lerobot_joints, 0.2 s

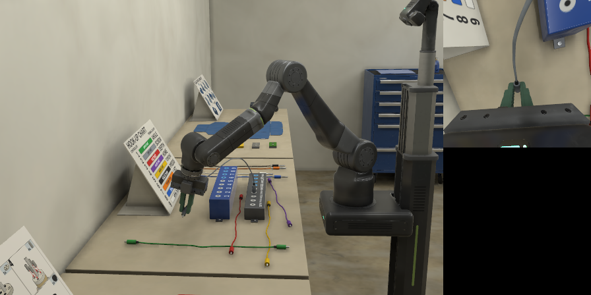R joints -34 52 67 -15 56 140, 644 267 872, 20 -11 -97, -97 13 -22, 12. Torso joints 406. Base. Camera 376 1846 1487, 9 -96 -25, -100 -8 -2
{"j1.pos": -34.4, "j2.pos": 51.9, "j3.pos": 66.5, "j4.pos": -14.6, "j5.pos": 56.3, "j6.pos": 140.3, "grip.pos": 11, "t1.pos": 406.5, "forward.pos": 0.0, "left.pos": 0.0, "turn_left.pos": 0.0}

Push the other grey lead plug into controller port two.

{"j1.pos": -36.6, "j2.pos": 54.5, "j3.pos": 62.1, "j4.pos": -25.5, "j5.pos": 77.9, "j6.pos": 141.9, "grip.pos": 0, "t1.pos": 406.4, "forward.pos": 0.1, "left.pos": -0.1, "turn_left.pos": 0.0}
